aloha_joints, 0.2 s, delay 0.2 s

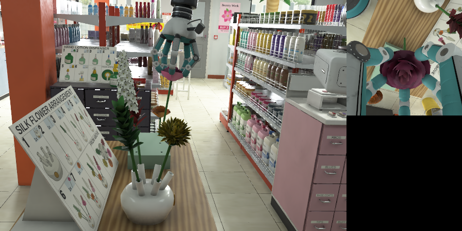R joints -3 22 111 18 44 -6, 565 82 334, 6 21 -98, 100 -7 5, 57, tips 0 -38 146, 36 -11 146, 21 30 146, -19 27 146, -35 -11 146. Torso joints 912. Base. Camera 279 984 467, 28 -92 -28, -95 -31 4
[-0.056, 0.388, 1.944, 0.310, 0.761, -0.103, 0.36, 0.000, -0.038, 0.146, 0.036, -0.011, 0.146, 0.021, 0.030, 0.146, -0.019, 0.027, 0.146, -0.035, -0.011, 0.146, 0.912, 0.000, 0.000, 0.000]

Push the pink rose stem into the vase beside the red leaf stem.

[-0.161, 0.333, 2.061, 0.552, 0.700, -0.288, 0.27, 0.000, -0.026, 0.142, 0.017, -0.006, 0.140, 0.012, 0.014, 0.140, -0.010, 0.014, 0.140, -0.018, -0.004, 0.140, 0.911, 0.000, 0.000, 0.000]
